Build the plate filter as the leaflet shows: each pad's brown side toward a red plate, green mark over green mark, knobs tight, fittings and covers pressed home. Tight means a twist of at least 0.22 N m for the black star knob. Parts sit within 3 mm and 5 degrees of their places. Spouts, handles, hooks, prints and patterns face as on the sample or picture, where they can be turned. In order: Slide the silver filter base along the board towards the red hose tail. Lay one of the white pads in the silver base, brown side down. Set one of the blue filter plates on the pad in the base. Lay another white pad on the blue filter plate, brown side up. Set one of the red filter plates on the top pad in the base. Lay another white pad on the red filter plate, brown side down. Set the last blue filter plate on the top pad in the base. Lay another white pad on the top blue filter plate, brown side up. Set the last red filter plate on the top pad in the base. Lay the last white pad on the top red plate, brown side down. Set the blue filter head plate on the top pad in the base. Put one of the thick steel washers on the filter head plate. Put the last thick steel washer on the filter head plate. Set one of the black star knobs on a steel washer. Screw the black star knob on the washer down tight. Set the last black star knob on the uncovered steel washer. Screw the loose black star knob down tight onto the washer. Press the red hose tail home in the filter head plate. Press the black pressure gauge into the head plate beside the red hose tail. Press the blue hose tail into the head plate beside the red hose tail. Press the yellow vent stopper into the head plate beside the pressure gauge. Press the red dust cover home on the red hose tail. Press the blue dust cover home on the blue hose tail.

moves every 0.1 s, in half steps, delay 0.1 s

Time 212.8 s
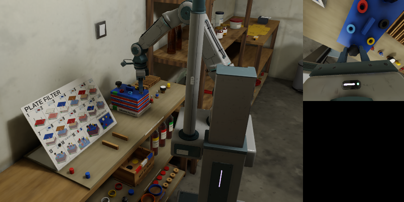C529 R481670596500600499510501600036e538558557

R504500499503614497500
R504500499503614497500
R504500499503616497500
R504498499504616495500
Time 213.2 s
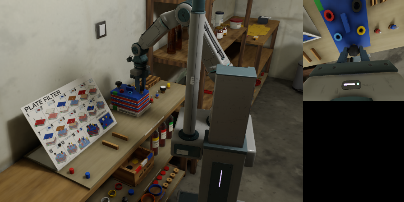C529 R481670596499600499578502563036e535559552

R502498499504614495500
R502498499504614495500
R502498499504616495500e473508465
R501498498502616494500
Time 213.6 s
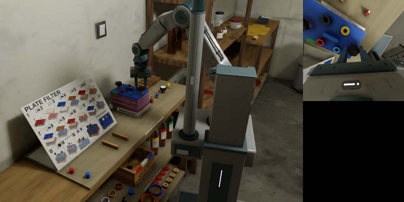C529 R481670596498600500599502489036e532559546

R501498498501614496500
R501498498499614498500
R501498498499616498500
R500496500501612498500e471514469
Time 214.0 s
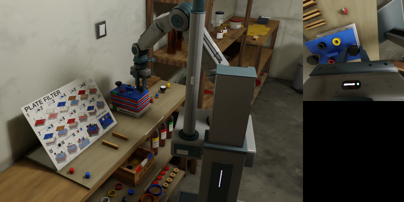C529 R481670596500600501562501421036e527561541

R500496500501598498500
R500496500500576500500
R500496500500544500500
R500496500500518500500
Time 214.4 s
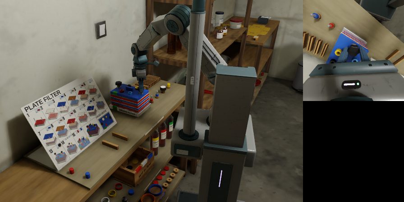C529 R481670596501600500505500400036e523563536

hold
hold
R499496502500474500510
R499496502500446500500
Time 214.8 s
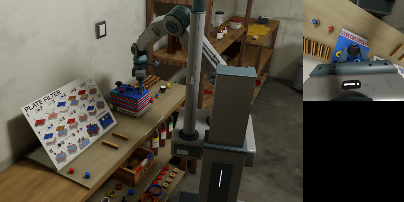C529 R481670596501600500502500400036e524563537

R502498501498416499500
R502502499498400499500
R502500499498390499500
R500500500498388499500
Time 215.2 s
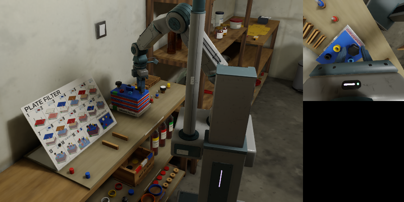C529 R481670596500600501557500418046e528561542

R500500500498388499500e516494523
R500500500498388499500
R501500498498388499500
R500500500498388499500
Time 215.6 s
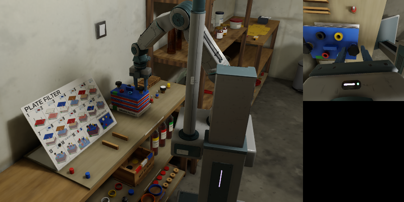C529 R481669596500600501598500481046e532559547

R500500500498388499500
R500500500498388499500
R501500498498388499500e515498521
R501500498498388499500
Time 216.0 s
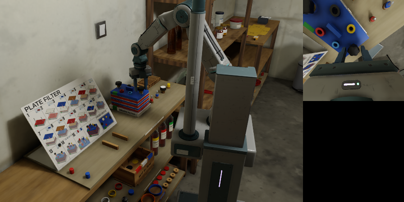C529 R481669596500600500584499555046e535558552

R501500498498388499500
R502500501498390499500
R502500501498390499500
R500500500498388499500e513500518
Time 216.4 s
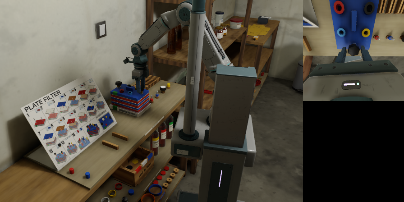C529 R481670596501600500531500595046e538558555

R500500500498388499500
R500500500498390499500
R500500500498406501500
R500500500499426502460
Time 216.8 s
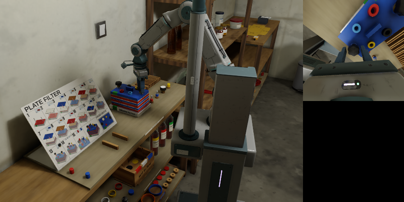C529 R481670596501600500449500586046e541559561

R500500500500458500460
R501500498500488500463
R499500498500524500500
R499500498500554500500
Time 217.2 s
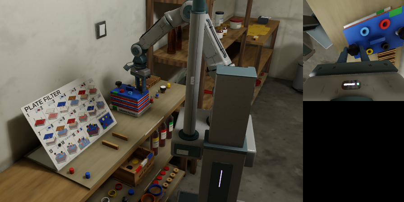C529 R481670596501600500430500571035e542559562

R501500498502582501500
R501500498502600501500
R501500498502610501500
R501500498502614499500e480500469
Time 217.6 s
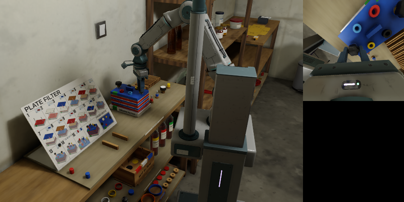C529 R481670596501600500480500598035e540558558

R500498500502614499500
R500498500504612499500
R500498500504612499500
R500498500504612499500
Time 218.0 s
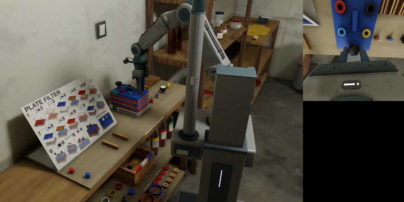C529 R481670596500600499554501584035e536559553

R500498500505612497500
R500498500505612497500
R501498502503612497500e476504468
R501498502503612497500
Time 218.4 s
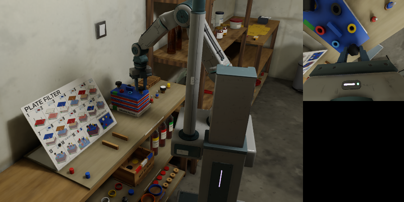C529 R481670596499600499597501523035e533559549

R501498502503612497500
R502498501503612497500
R502496501501612496500
R502496501501612496500
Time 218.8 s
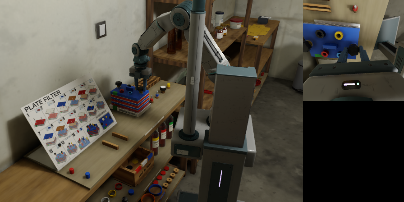C529 R481670596499600500586501449035e529560543

R502496501501612498500
R502496501501610498500
R504496501501596498500e477512473
R504496501500574500500
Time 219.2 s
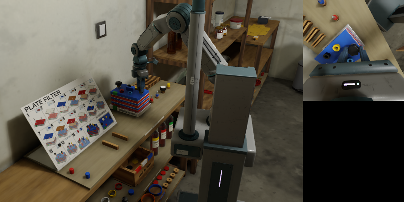C529 R481670596500600500527500404035e525562538

R504496501500542500500
hold
hold
hold
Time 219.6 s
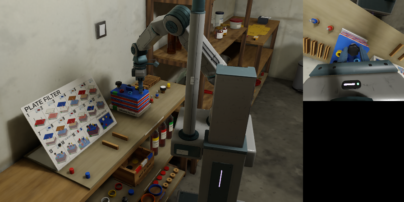C529 R481670596500600500502500400035e523563537

R504496501501476498511
R504496501501446498500
R502496501498416499500
R500500500498398499500
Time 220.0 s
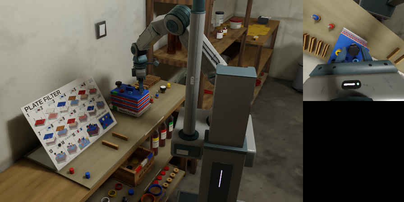C529 R481669596501600501524500403046e525562539

R499500498498390499500
R501502498498388499500e519492522
R501500498498388499500
R500500500498388499500
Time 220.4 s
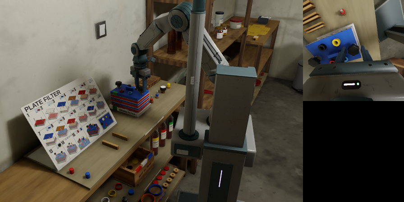C529 R481670596501600501584500445046e529560544

R500500500498388499500
R500500500498388499500
R500500500498388499500
R501500498498388499500
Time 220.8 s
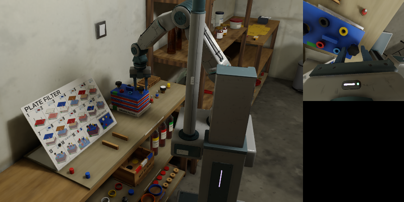C529 R481670596501600501598499520046e534559549

R501500498498388499500e513498520
R500500500496388499500
R500500500498388499500
R501500502498388499500
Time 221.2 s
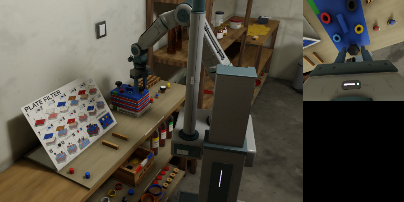C529 R481669596501600500557499582046e536558554

R502500501498388501500
R501500498498388499500
R501500498498388499500e513500518
R501500498498390499500
